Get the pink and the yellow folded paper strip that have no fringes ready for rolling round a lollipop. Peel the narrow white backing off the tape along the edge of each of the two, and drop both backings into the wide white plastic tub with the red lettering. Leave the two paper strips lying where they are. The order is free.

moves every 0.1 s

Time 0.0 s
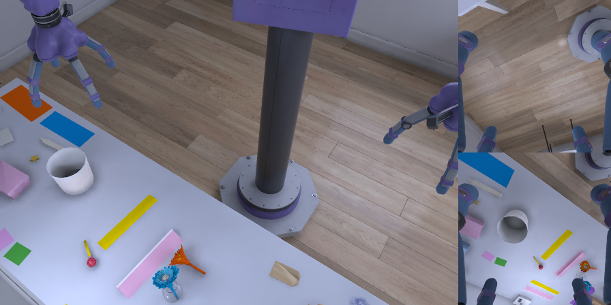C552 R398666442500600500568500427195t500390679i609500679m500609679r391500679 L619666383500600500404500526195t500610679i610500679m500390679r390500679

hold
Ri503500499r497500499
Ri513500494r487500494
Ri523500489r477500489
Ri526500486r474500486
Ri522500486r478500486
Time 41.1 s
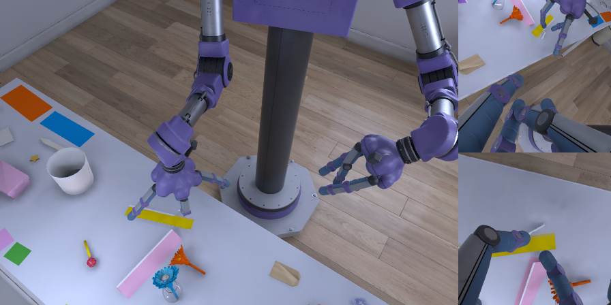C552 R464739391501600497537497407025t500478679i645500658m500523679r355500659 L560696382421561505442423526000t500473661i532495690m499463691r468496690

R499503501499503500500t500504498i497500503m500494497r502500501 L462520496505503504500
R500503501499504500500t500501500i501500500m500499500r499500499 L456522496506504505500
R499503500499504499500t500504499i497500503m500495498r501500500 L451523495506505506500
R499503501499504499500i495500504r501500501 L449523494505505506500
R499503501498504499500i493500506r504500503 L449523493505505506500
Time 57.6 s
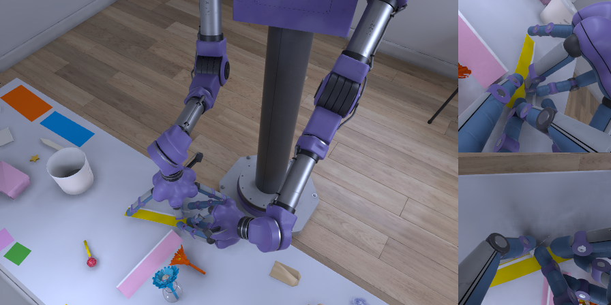C552 R462750392501600496514496401002t500490678i646500657m500512679r354500657 L470742382416537540466407516000t500477664i532495690m499467690r468497690

Rt500504501m500495500 Lt500493494m500508498
Rt500504500m500495500 Lm500509497
Rt500506501m500492501 Lm500501499
Lm500509497
Rt500508496i499500501m500490496r502500502 Lm500500499
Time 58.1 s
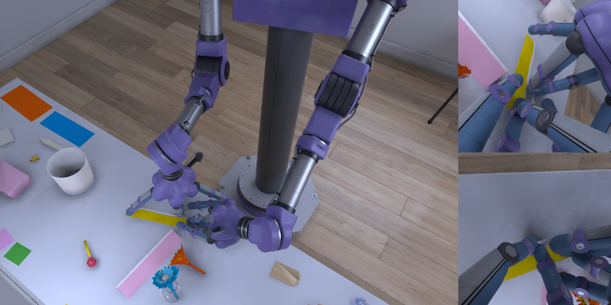C552 R462749391501600495514495401000t500492682i646500657m500509683r354500657 L470742382416537540467407516000t500478665i532495690m499467690r468497690

R500505501500500500500t500512493i496500504m500482491r506500505 Lm500509497
Rt500515491i491500507m499478488r508500506 Lm500500498
Rt500515492i491500508r508500506 Lm500508496
R501505500i492500506r508500506 Lm500500498
Ri492500506r508500506 Lt500497497m500499499
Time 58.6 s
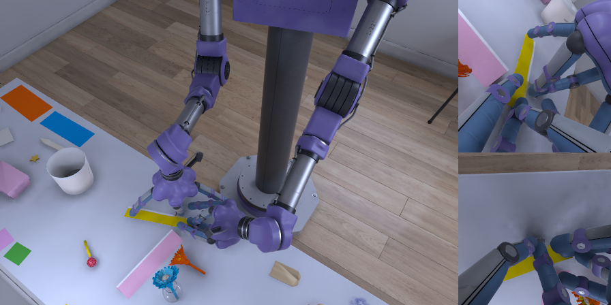C552 R462750392501600495514495401000t500492682i637500665m503506682r363500665 L471743382416537540466407516000t500474662i532495690m499470688r468497690

Ri492500506r508500505 Lt500497497m500495501
Ri492500505r508500505 Lm500494502
Rm497481490r508500505 Lt500499499m501493502
Ri498499501r508500505 Lm501494502
R500504500i496499502r509500505 Lm501496502
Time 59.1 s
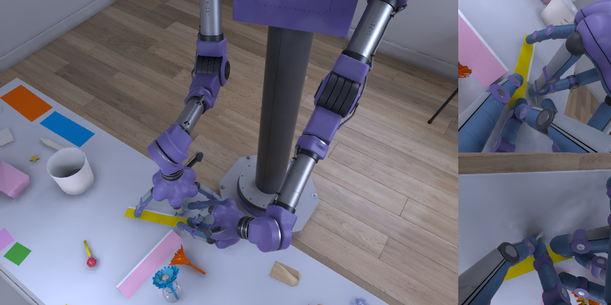C552 R462750391500600495514495401000t500492682i627500672m503506682r376500673 L471743382416538540466407516000t500475663i532495690m499468689r468497690

Ri495500503r509500504
Lm501500500
Ri496500502 Lm501499500
R500502501r501500501 Lt500497498
R500499501
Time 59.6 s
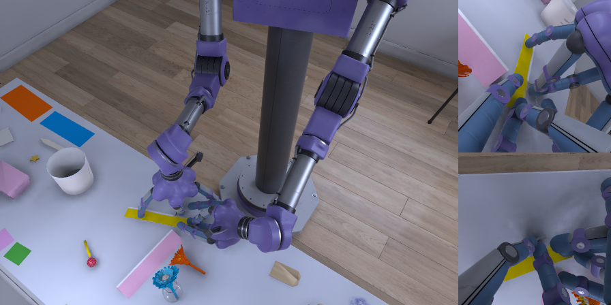C552 R462750391501600495514495401000t500492682i620500675m503506682r384500677 L471743382416538540466407516000t500476663i532495690m499468689r468497690

R499496501i498500501
R497492500i498500501 Lt500496496m501498501
R495490500 Lt500495495
R493490500 Lt500495496
R494492500i499500500 Lt500497498
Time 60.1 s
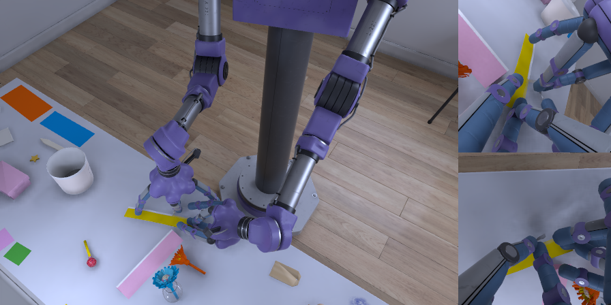C552 R460746392501600495514495401000t500492682i619500676m503506682r384500677 L471743382416538540466407516000t500475663i532495690m499468690r468497690

R496496500 Lt500494495
Ri499500500 Lt500496497m501498500
Ri498500501
Lm501499500
R497499500
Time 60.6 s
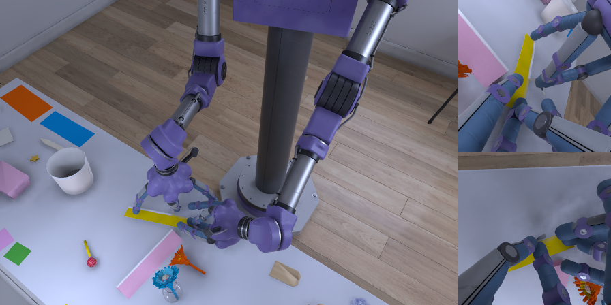C552 R459745392501600495514495401000t500492682i616500677m503506682r384500677 L471743382416537540466407516000t500475663i532495690m499468690r468497690

R489495502499500502500i499500500 Lt500496497
R480491504499501505500
R473488505499501506500 Lt500497497
R468486506499502507500 Lt500498498
R466486506498502508500 Lt500495496
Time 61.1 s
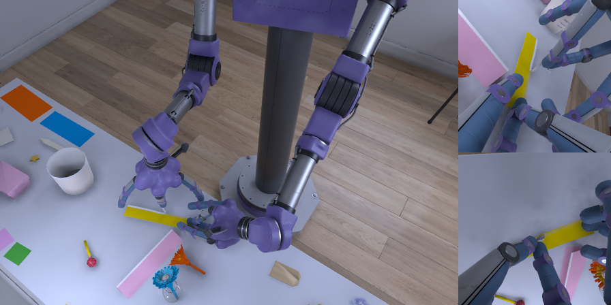C552 R448740394492600493513494401000t500492682i615500677m503506682r384500677 L471743382416538540466407516000t500475663i532495690m499468690r468497690

R467486506498502508500 Lt500497497
R467485506498501507500 Lt500496497
R467485507499501507500 Lt500495496
R468485509499502508500 Lt500497497
R469484510498502508500 Lt500497497
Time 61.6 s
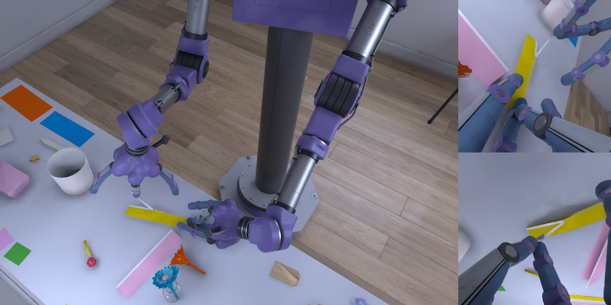C552 R430732398478597491511493401000t500492682i615500677m503506682r384500677 L471743382416538540466407516000t500475663i532495690m499468690r468497690

R469482512498502509500
R469481514498502509500
R470479517498502510500 Lt500498498
R470477519497502510500
R471476520497502510500
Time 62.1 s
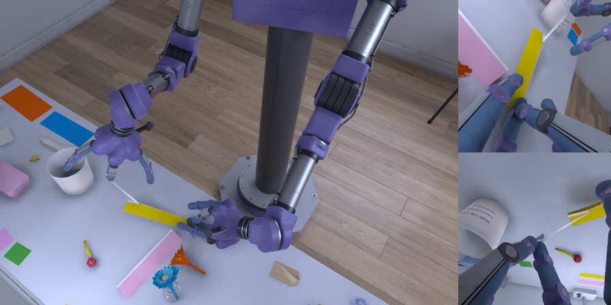C552 R413720406462592488509490401000t500492682i615500677m503506682r384500677 L471743382416538540466407516000t500476663i532495690m499468690r468497690

R471474520498502510500
R472473518498502511500 Lt500497498
R473470516497502512500
R472467515496503512500
R471463513496503513500 L501499499t500496496
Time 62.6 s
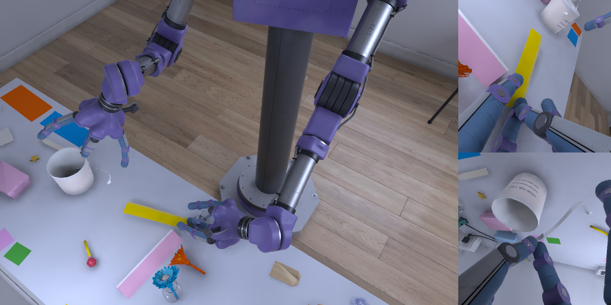C552 R397704416444581484507486401000t500492682i615500677m503506682r384500677 L471743382416538540466407516000t500475663i532495690m499468690r468497690

R471459510496503514500 L506490497t500495495
R472457508496502514500 L513481494500499500500t500496496
R472457508496502514500 L524480487500496499500t500498498m500502500
R474460507496503513500 L533486480501492498500m500503499
R480468504497502511500 L541492476501490498500t500499499
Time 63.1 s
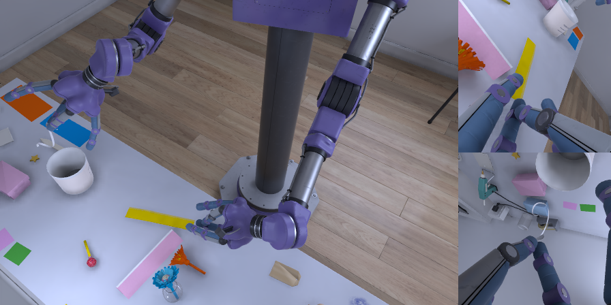C552 R381681420425563482507480402000t500492682i615500677m503506682r384500677 L480735376415539534463408514000t500474662i532495690m499464690r468497690

R486478503498501508500 L544495476501489498500t500495496
R493489502 L547495478500489497500
L548493482500489497500t500498498
R500500500 L549490486500489497500
L548488491500490497500t500498498m500502500
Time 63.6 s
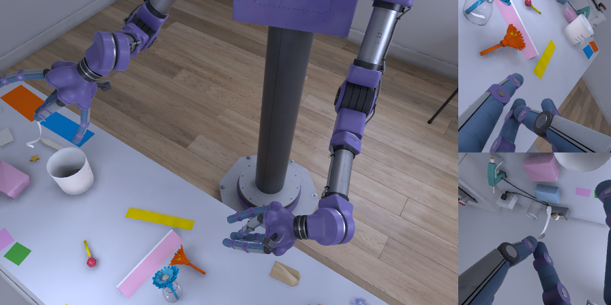C552 R377675421421558482508479402000t500492682i615500677m503506682r384500677 L505732365412544517456410505000t500473661i532495690m499465690r468497690

R500500500500501501500 L548484497499491497500
L547481502499491497500t500498499
L545477508499492497500t500497498m500504499
R500500500500500500500 L541474514500493497500t500497497
L536472520500494497500t500499499
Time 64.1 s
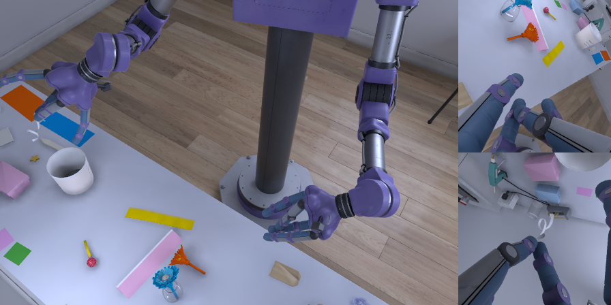C552 R377675421420557482507479402000t500492682i615500677m503506682r384500677 L530721366414550501450414499000t500473661i532495690m499465690r468497690

L530473523499495498500t500498498
L522478520499497499500t500497497
L514485515500499499500
L506493507
L501498502t500498498
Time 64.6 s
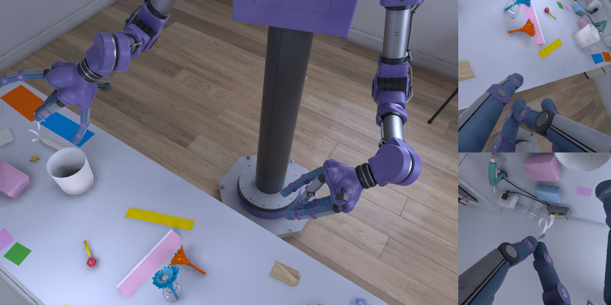C552 R377675421420557482507479402000t500492682i615500677m503506682r384500677 L540711375415553496447415497000t500473661i532495690m499465690r468497690

R500500500
Lt500498499
Lt500499499m500502500
Lt500497497
Lt500498498
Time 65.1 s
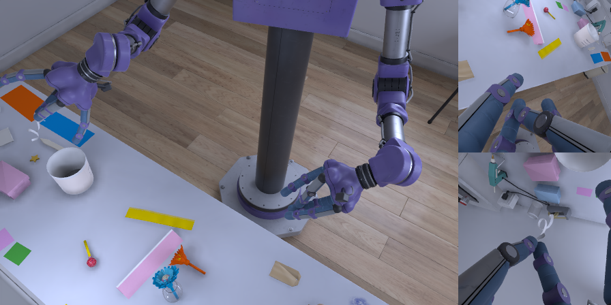C552 R377675421420557482507479402000t500492682i615500677m503506682r384500677 L540711375415553496447415497000t500473661i532495690m499464691r468497690

hold
Lm500504499
hold
hold
hold
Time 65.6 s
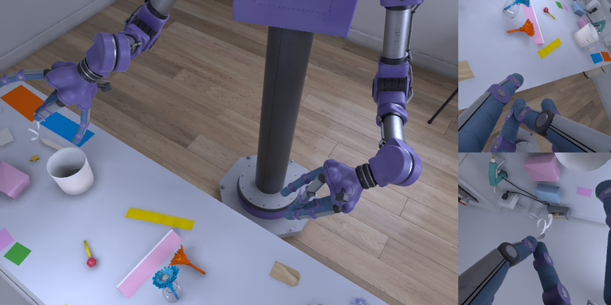C552 R377675421420557482507479402000t500492682i615500677m503506682r384500677 L540711375415553496447415497000t500473662i532495690m499465690r468497690

hold
hold
hold
Lm500502499
hold
hold
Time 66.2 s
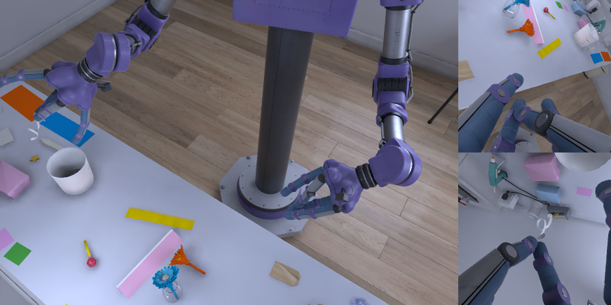C552 R377675421420557482507479402000t500492682i615500677m503506682r384500677 L540711375415553496447415497000t500473661i532495690m499465690r468497690

Lt500498498m500501500
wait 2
R500502500 Lt500499499
R503514501500500498500
R506528502501500496500
R509541504501500495500
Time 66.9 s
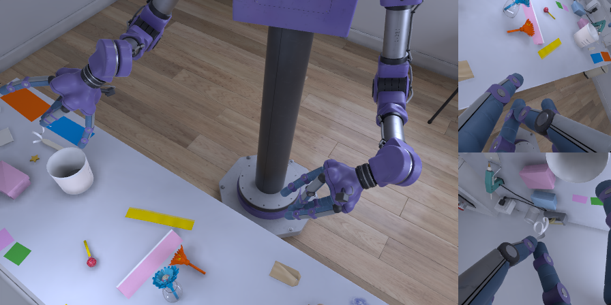C552 R379683422422560482506480402000t500492682i615500677m503506682r384500677 L540711375415553496447415497000t500473661i532495690m499464690r468497690

R510549504501500494500
R508552503502500493500
R505552501502500493500
R502551500501499493500
R500548500501499493500
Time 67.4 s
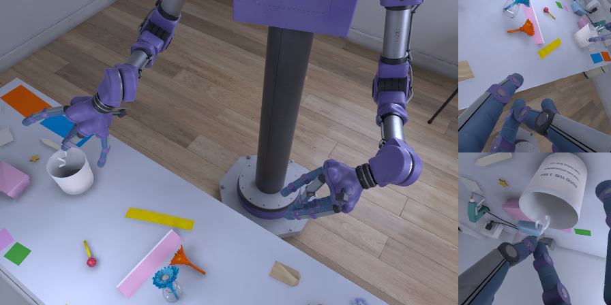C552 R382711423430570484504481402000t500492682i615500677m503506682r384500677 L540711375415553496447415497000t500473661i532495690m499464690r468497690

R499539500501500495500
R500528500501500496500t500515492i501500500
R500515500t500507495i508500496m497491496r492500496
Rt500493497i520500489m497500495r481500490
Rt500483497i522500487m497513496r477500486
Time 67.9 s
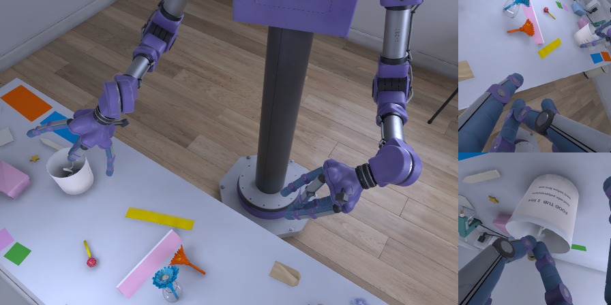C552 R382722423433573485503483402000t500488680i628500671m503505681r371500671 L540711375415553496447415497000t500473661i532495690m499464690r468497690

Rt500482498i516500489m496523498r480500485
Rt500486499i514500489m498525500r489500490
Rt500495500m500514501r490500492
Rm500504500r493500494
Rt500501500r493500494
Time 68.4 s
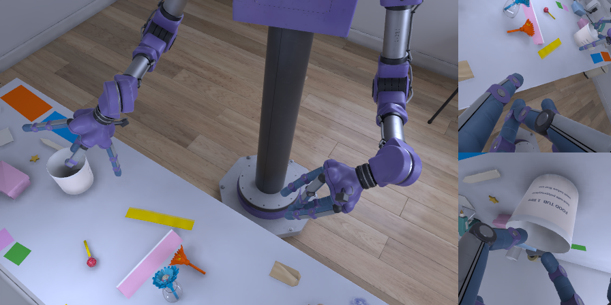C552 R382722423434573485503482402035t500472679i646500658m500527678r358500661 L540711375415553496447415497000t500473661i532495690m499464690r468497690

hold
hold
hold
hold
hold
R510492495501499499500
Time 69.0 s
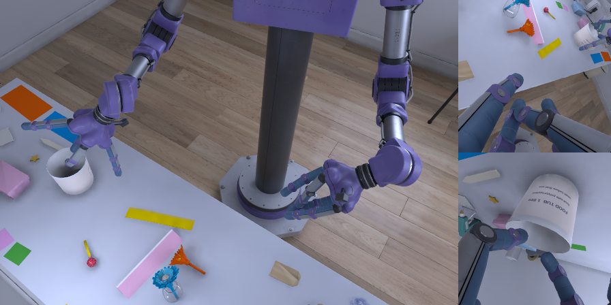C552 R383721423434573485503483402034t500473679i646500658m500527678r354500657 L540711375415553496447415497000t500473661i532495690m499464690r468497690

R522486488503497498500
R536492480509491494500
R545505474516484490500
R550514470519479487500
R552518469519476485500
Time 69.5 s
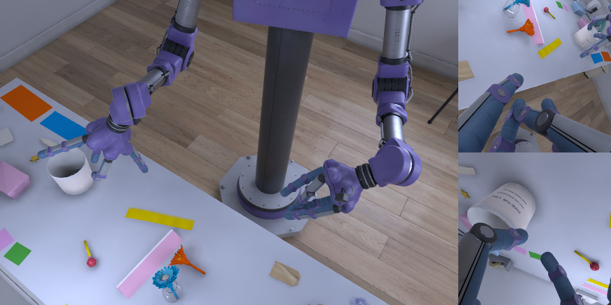C552 R405723410451586488528503404034t500473679i646500658m500527678r354500657 L540711375415553496447415497000t500473661i532495690m499464690r468497690

R552521470517475485500
R552522470516474484500
R552524470514473484500
R551525470511473484500
R549526472509474483500
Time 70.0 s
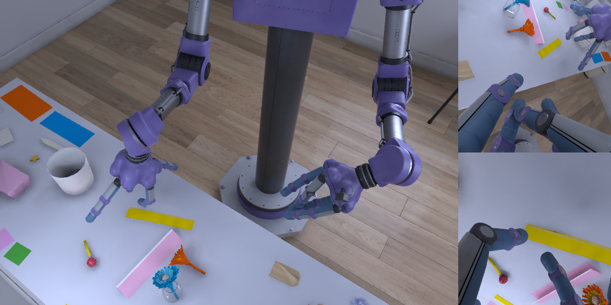C552 R434736394482598496573511433034t500473679i646500658m500527678r354500657 L540711375415553496447415497000t500473661i532495690m499464690r468497690

R545525473507475484500
R534520479505481488500
R524514486502487491500
R511507494500494495500
R503503499
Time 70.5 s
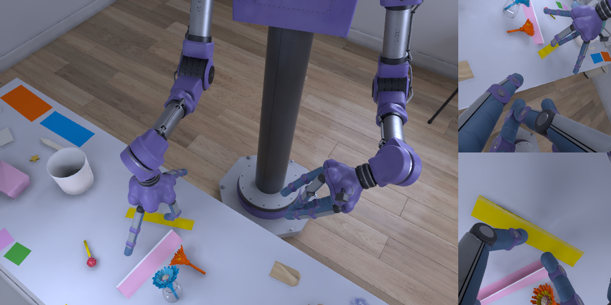C552 R448744386500600500589500455034t500473679i646500658m500527678r354500657 L540711375415553496447415497000t500473661i532495690m499464690r468497690

R500500500
R499500500500500500500
hold
R500502500
R500509500
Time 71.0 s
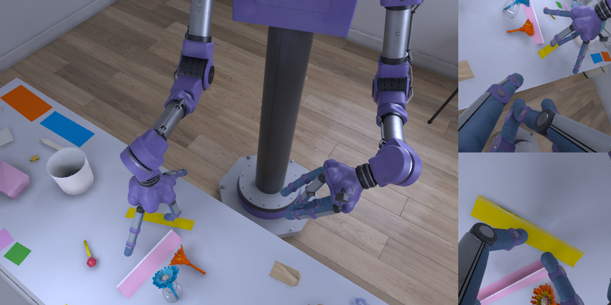C552 R448744386500600500589500455034t500473679i646500658m500527678r354500657 L540711375415553496447415497000t500473661i532495690m499464690r468497690

R501517500500501500500
R501517499
R500512499
R500505500
R500502501
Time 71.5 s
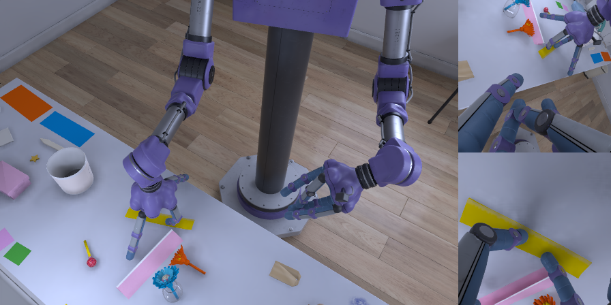C552 R448750386500600500589500454034t500473679i646500658m500527678r354500657 L540711375415553496447415497000t500473661i532495690m499464690r468497690

R499501504500503500500
R497501507500507500500
R494501512500512500500m501499501
R492501516500516500500
R491501519500518500500
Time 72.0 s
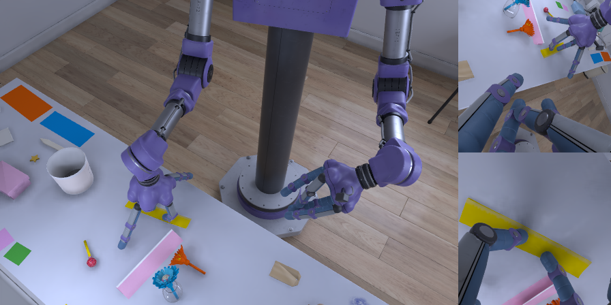C552 R446750391500600500578500437033t500473679i646500658m500526679r354500657 L540711375415553496447415497000t500473661i532495690m499464690r468497690

R491501520500519500500
R491501520501520500500m500501500
R491501518501520500500
R493501515500520500500
R493501513500520500500
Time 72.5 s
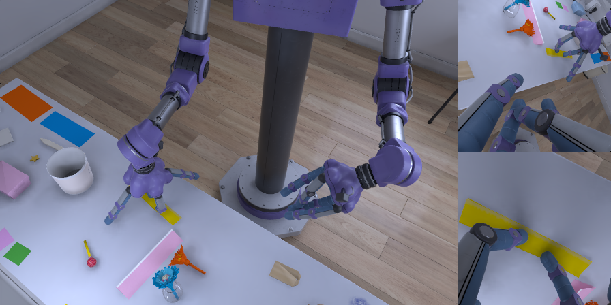C552 R442750400500600499550500413033t500473679i646500658m500526679r354500657 L540711375415553496447415497000t500473661i532495690m499464690r468497690

R494501511501520500500
R495501510501520500500m500501501
R495501511500519500500
R495501511500519500500
R495501510501520500500
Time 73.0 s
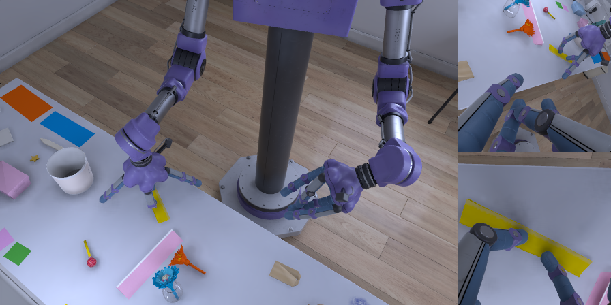C552 R440750406500600500516500401033t500473679i646500658m501526679r354500657 L540711375415553496447415497000t500473661i532495690m499464690r468497690

R495501510501520499500m499501500
R495501511500520500500
R495501511500520500500
R495501510500520500500
R495501510501519500500
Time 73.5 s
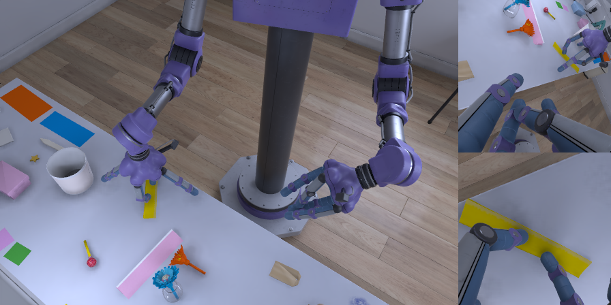C552 R437750411500600500479500402033t500474678i646500658m500527679r354500657 L540711375415553496447415497000t500473661i532495690m499464690r468497690

R495501510501519500500m499501501
R495501510500520500500
R495501510500520500500
R496501510500519499500
R496501509500518499500
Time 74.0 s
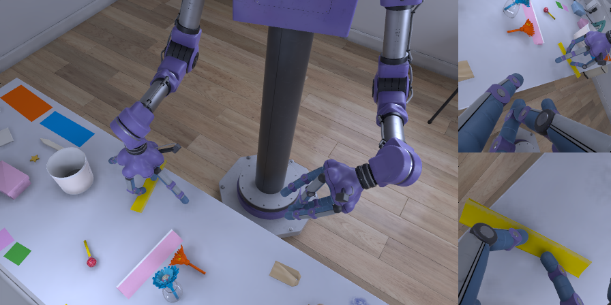C552 R435750416500600500445500416033t500474679i646500658m500527679r354500657 L540711375415553496447415497000t500473661i532495690m499464690r468497690

R496501509500516500500
R497501507501513500500
R498499505500509500500
R499490505499504501500
R502481507496500502500m500501500
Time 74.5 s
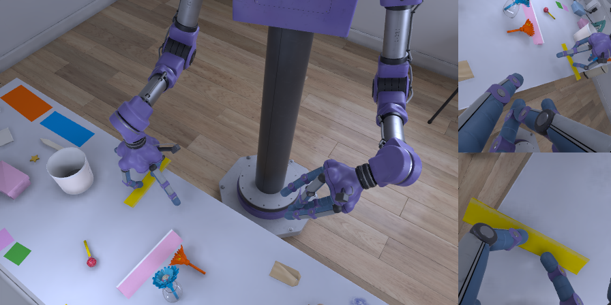C552 R434747420499600498432498427034t500473679i646500658m499527679r354500657 L540711375415553496447415497000t500473661i532495690m499464690r468497690

R508484513490496506500
R512494521484494509500m501499499
R514499525482493511500
R514499524482493512500 L500500500
R514499523482493512500
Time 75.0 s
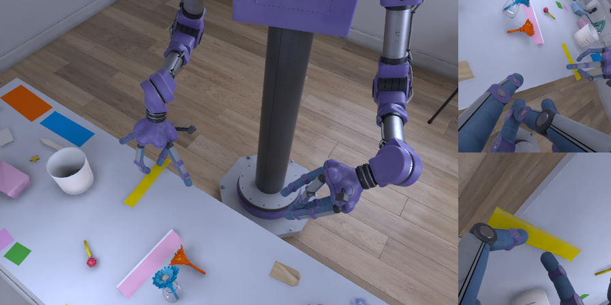C552 R440744430482594469443465425034t500473679i646500658m500527679r354500657 L540711375415553496447415497000t500473661i532495690m499464690r468497690

R513500524483494512500
R512500523483494512500
R512500522483495512500
R512501522484495513500
R512501522485495513500
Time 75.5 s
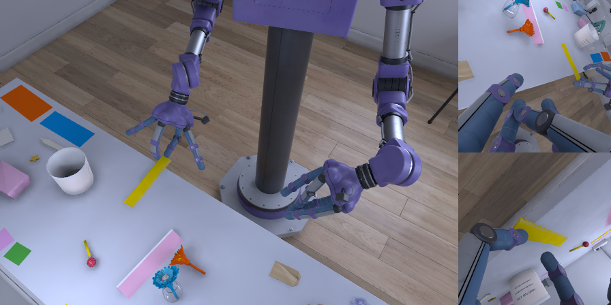C552 R446743441467574442463433436034t500473679i646500658m500527679r354500657 L540711375415553496447415497000t500473661i532495690m499464690r468497690

R511501520486496512500
R510501519487497511500
R509502517487497511500
R508505514489497510500
R506512510493498506500
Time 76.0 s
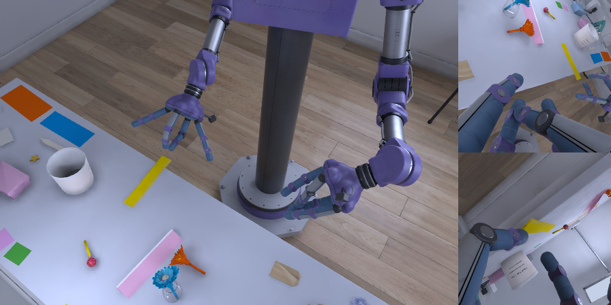C552 R450744449458553426481416450034t500473679i646500658m500527679r354500657 L540711375415553496447415497000t500473661i532495690m499464690r468497690

R504514505496499503500
R502508502
hold
hold
hold
R496504495
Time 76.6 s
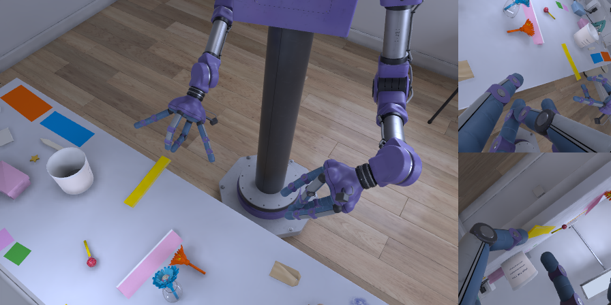C552 R451747450458551425483414452034t500473679i646500658m500527679r354500657 L540711375415553496447415497000t500473661i532495690m499464690r468497690

R492508490
R491510488
R492509489
R493508490500500500500
R494506491
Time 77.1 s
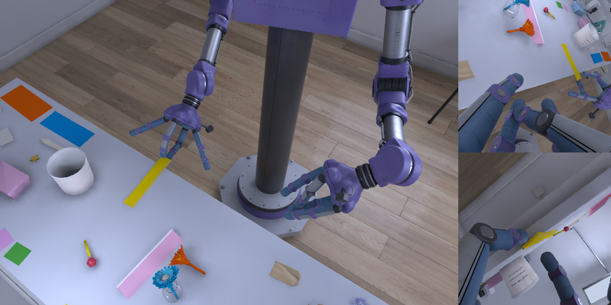C552 R447751444458550424483414452034t500473679i646500658m500527679r354500657 L540711375415553496447415497000t500473661i532495690m499464690r468497690

R497504495
hold
hold
Rt500505500m500496500
hold
